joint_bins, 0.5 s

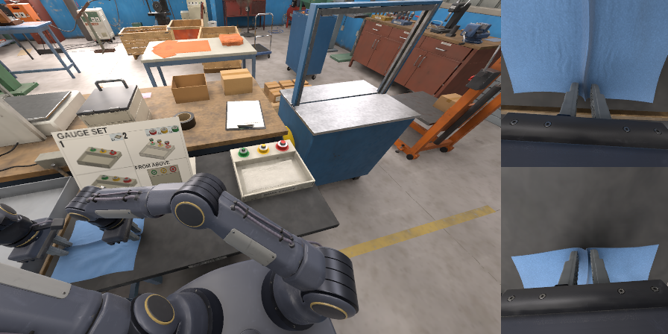R joints -57 81 13 43 -24 77 -18, 346 329 817, 0 0 -100, -100 2 0, 17. L joints 36 23 -14 90 -10 52 -134, 351 553 816, 0 0 -100, -100 2 0, 18. Torso joints 416. Base. Camera 48 -15 1426, 63 -15 -76, -23 -97 0

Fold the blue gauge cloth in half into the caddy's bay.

128 128 128 128 128 129 128 5 128 128 128 128 128 128 128 0 128 128 128 128
